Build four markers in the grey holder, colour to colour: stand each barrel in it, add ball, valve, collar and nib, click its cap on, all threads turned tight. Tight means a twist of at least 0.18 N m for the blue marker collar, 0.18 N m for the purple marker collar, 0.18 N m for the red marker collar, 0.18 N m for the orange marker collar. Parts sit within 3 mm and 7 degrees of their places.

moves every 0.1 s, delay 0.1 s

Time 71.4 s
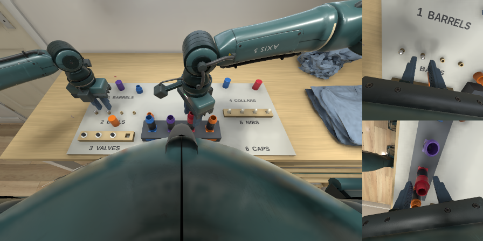C557 R508590310500600501440499580044e582523309 L425607332500600500600500499026e376541276 E500557

R500500500500446500500
R500500500500445500500
R500500500500445500500e499500500
R500500500500446500500
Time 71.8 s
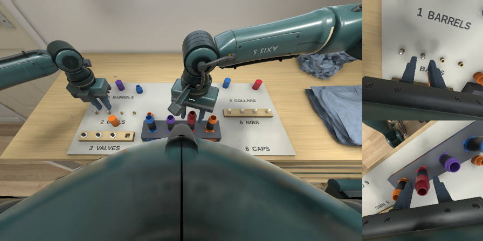C557 R508590310500600500401500513044e582524309 L425607332500600500600500499026e376541276 E500557

R500500500500446500500
R500500500500446500500
R500500500500446500500
R500500500500446500500
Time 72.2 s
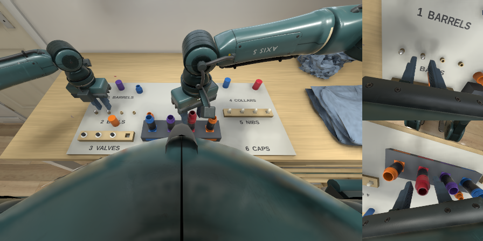C557 R508590310500600500422500438044e582525309 L425607332500600500600500499026e376541276 E500557

R500500500500446500500e500499500
R500500500500445500500
R500500500500445500500
R500500500500446500500
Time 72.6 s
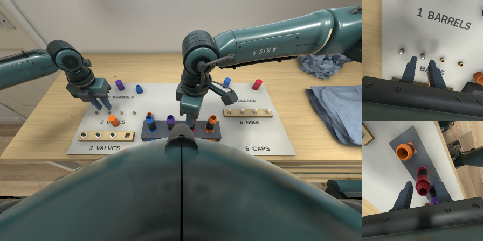C557 R508590310500600501491501400044e582525309 L425607332500600500600500499026e376541276 E500557

R500500501500446500500
R500500500500446500500
R500500500500446500500e500501500
R500500500499446500500
